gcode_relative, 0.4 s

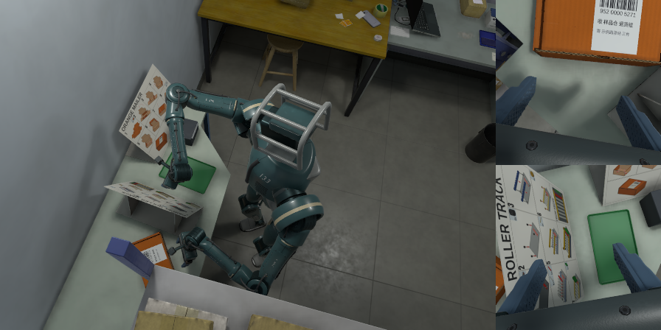R 444 -159 332, 25 -44 -86, -64 -75 19, 80. L 491 121 132, 38 -1 -92, -6 -100 -1, 96. Base. Camera 408 484 1671, -20 -39 -90, -94 35 5

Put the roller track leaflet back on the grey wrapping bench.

M2
